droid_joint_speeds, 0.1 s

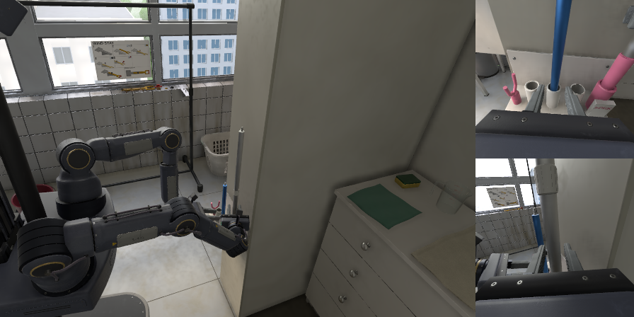R joints -12 100 -18 42 -74 -67 40, 634 162 809, 21 97 -9, 98 -21 0, 34. L joints 21 87 0 95 -5 -74 -21, 573 251 695, 91 16 -37, 17 -99 0, 38. Torso joints 545. Base. Camera 344 -795 1715, 24 80 -55, 97 -24 7

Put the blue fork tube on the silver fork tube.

[0.00, 0.00, 0.00, 0.01, 0.00, 0.00, 0.00, 0.69, -0.04, 0.06, 0.01, -0.48, 0.03, 0.42, 0.01, 0.66, 0.000, 0.000, 0.000, 0.00]
